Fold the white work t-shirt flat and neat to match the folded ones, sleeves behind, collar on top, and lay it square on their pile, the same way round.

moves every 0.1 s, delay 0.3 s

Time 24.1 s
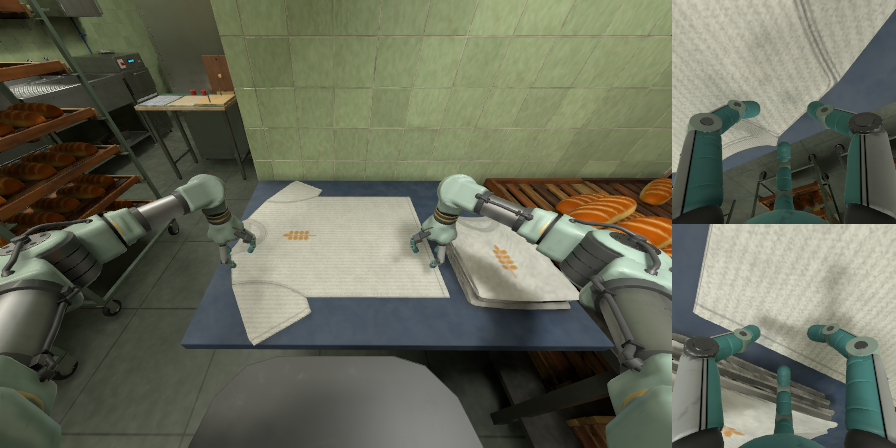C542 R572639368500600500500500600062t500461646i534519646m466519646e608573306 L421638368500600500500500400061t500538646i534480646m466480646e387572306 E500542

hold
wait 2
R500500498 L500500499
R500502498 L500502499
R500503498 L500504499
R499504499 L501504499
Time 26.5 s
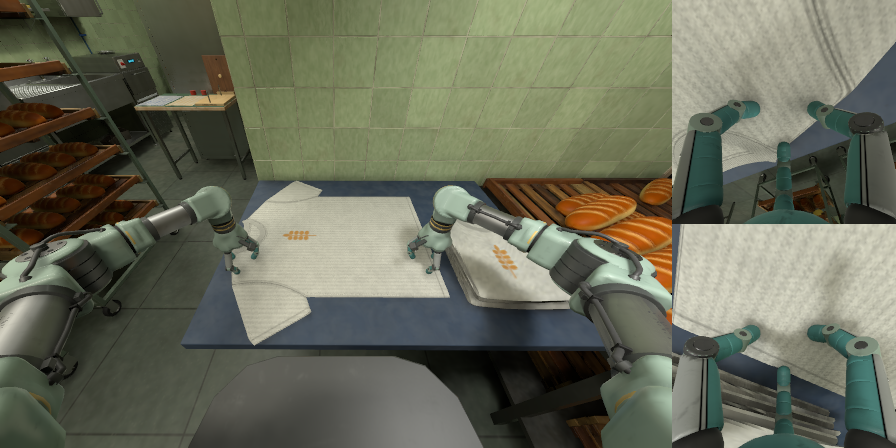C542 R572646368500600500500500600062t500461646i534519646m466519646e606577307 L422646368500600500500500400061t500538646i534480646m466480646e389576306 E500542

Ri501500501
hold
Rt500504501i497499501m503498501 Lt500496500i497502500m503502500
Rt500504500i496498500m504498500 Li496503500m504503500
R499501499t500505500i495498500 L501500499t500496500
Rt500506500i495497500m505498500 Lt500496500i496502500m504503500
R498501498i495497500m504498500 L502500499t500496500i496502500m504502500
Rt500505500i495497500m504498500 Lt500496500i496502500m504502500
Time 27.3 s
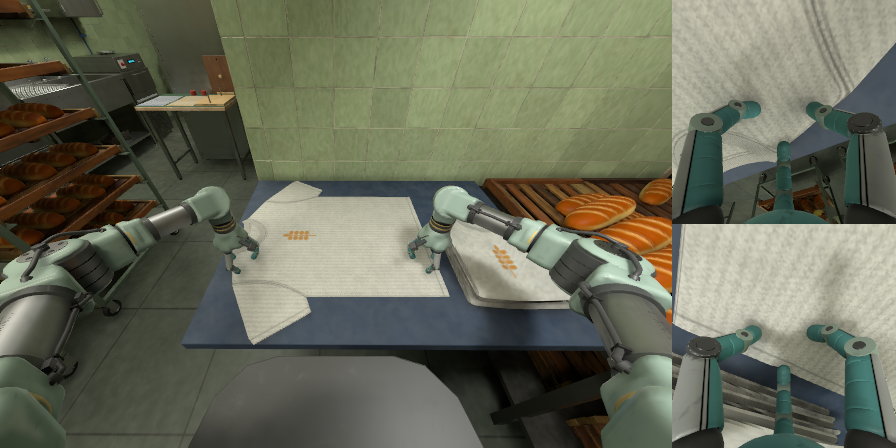C542 R572646368500600500500500600058t500464647i533519647m468518647e606578307 L422646369500600500500500400058t500536646i532481646m468481646e389577307 E500542

R498501498t500506500i495497500m504498500 L502500498t500496500i496502500m504502500
Ri495497500m504498500 Lt500496500i496502500m504502500
R499501498t500505500i495497500 L502500498t500496500i496502500m504502500
R499501498t500505500i495497500m504498501 Lt500496500i496503500m504502500
R499501498t500505500i495497500 L502500499t500496500i496503500m504502500
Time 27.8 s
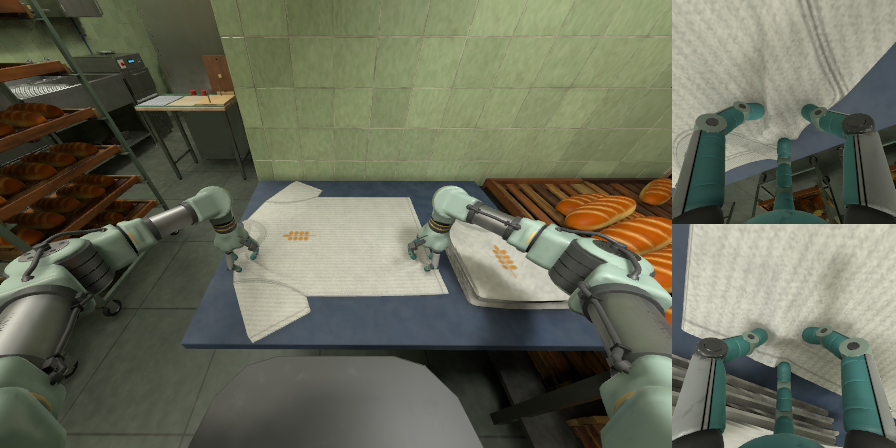C542 R571646368500600500500500600046t500471647i528516647m473516646e606578307 L422646369500600500500500400047t500531646i529483646m473484646e389577307 E500542

R499501498t500505500i494497499m504498500 Lt500496500i496503500m504502500
R498501498t500505500i494497499m505497500 L502500499t500496500i496503500m504503500
Rt500506500i494497499m505497500 Lt500496500i496503500m504503500
Rt500505500i495497500 Lt500496500i495502500m504503500
R499501499t500506500i495497500m504497500 L501500498t500496500i495502500m504502500
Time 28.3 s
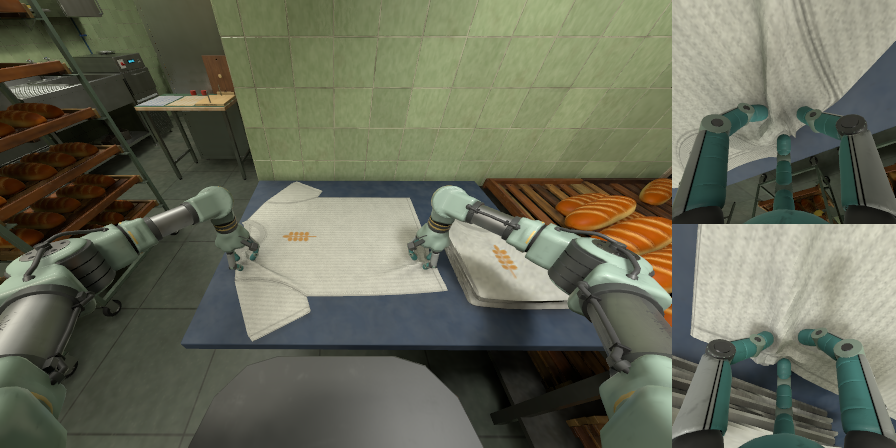C542 R570646368500600500500500600033t500478647i523513647m478513647e606578307 L423646369500600500500500400036t500525646i525486647m478487646e390577307 E500542

R498501499t500506500i495497500m504497500 L502500498t500496500i495503500m504502500
Rt500506500i494497499m504497500 Lt500495500i495503500m504503500
R499501498t500506500i494497499m505498500 Lt500495500i495503500m504503500
R499501498t500506500i494497499m505498500 L501501499t500495500i495503499m504503500
Rt500506500m505497500 L501501498t500495500i494503499m505503500
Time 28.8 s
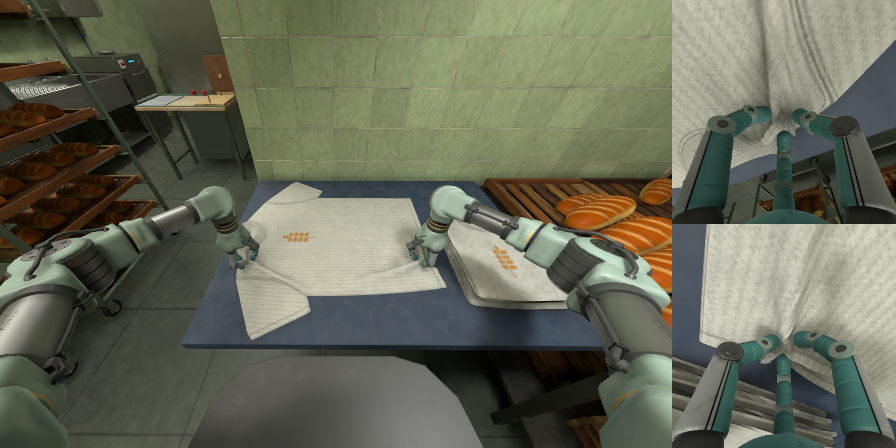C542 R570646369500600500500500600020t500486647i518510647m484509647e605578308 L424646369500600500500500400026t500519646i521488647m483490647e390577307 E500542

R499501498t500506499i494497499m505497499 L501501498t500495500i494503499m505503500
R499501498t500507499i494497499m506496499 L501501498t500495500m505503500
Rt500502499i494496499m501498499 Lt500494499i494503499m506503499
Rt500503499i497498499m502497499 Lt500494499i494503499m507504499
Rt500516491i483490489m517489489 Lt500497499i494504499m502501498
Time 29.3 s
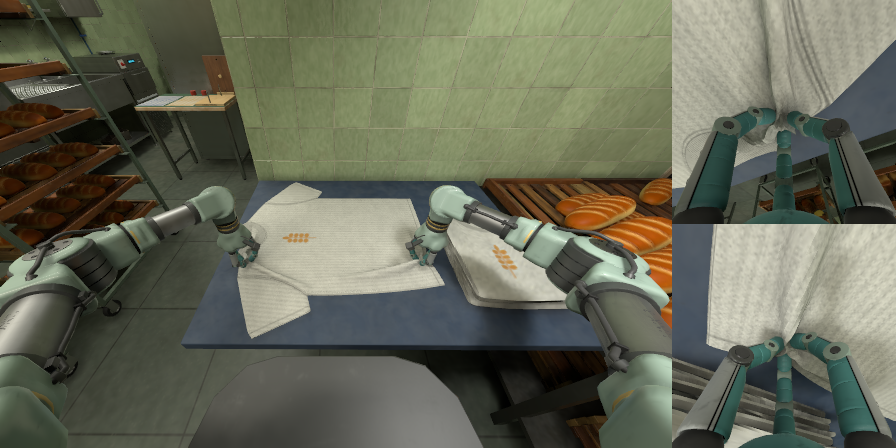C542 R569646368500600500500500600009t500493648i514508648m488508648e605578308 L425646369500600500500500400013t500512647i517491647m488493648e390577308 E500542

Rt500527482i470483476m531481476 Lt500487493i484510491m517510489
Rt500534474i462478464m538477464 Lt500475484i470517478m531518475
Rt500532475i463478465 Lt500468477i462522466m539523463
Ri464478466 Li465520468
Rm536476466 Lm535524465
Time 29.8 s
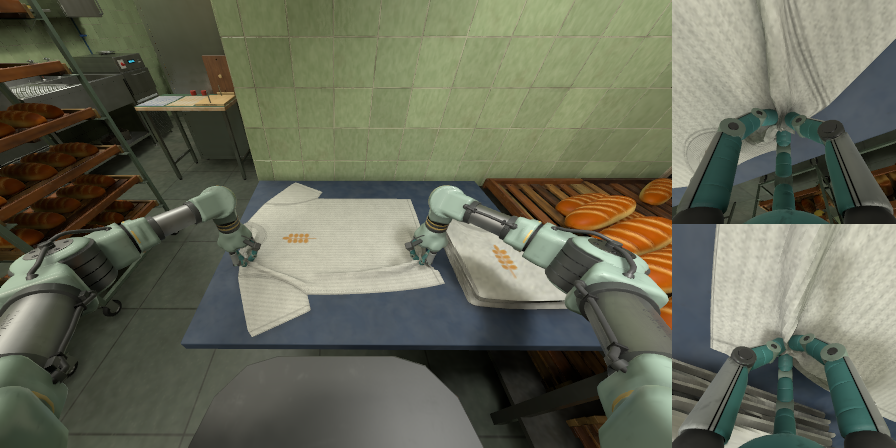C542 R569646368500600500500500600005t500496647i511507647m490508647e605578308 L425646369500600500500500400006t500509647i512493646m492493647e390577308 E500542

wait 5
R500497500 L500496500501500500500
R500493501501500499500 L500493501
R500489503502500499500 L500488503502500500500i467520469
R501486503503500500500 L500486503502500500500
R500484504503500500500 L500483504503500500500
R500482504503500500500 L501482504503500500500
R500481505503500500500 L501481505503500500500
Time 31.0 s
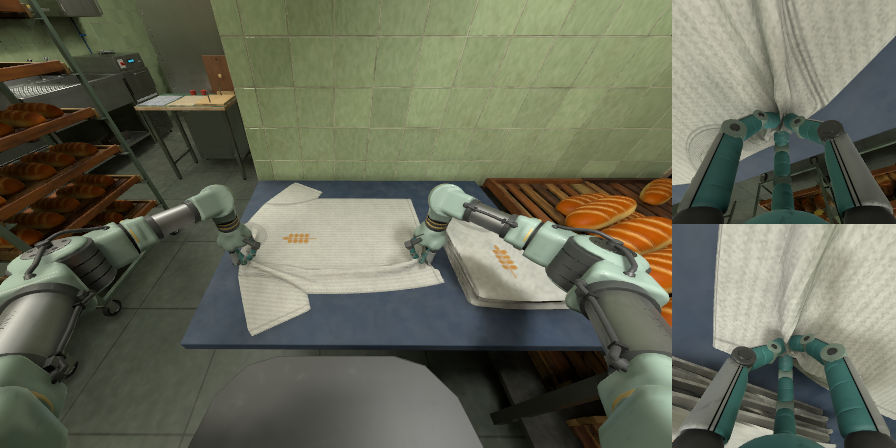C542 R569644369500600501500499600004t500496647i511507647m490508647e605576308 L425644369500600501500501400004t500508646i510493645m493492646e390575307 E500542

R500481505503500500500 L500481506503500500500
R500480506503500500500 L500480506503500500500
R500480506503500500500 L500480506504500500500
R500479506504500500500 L501479506504500501500
R500479506504500500500 L500479506504500501500
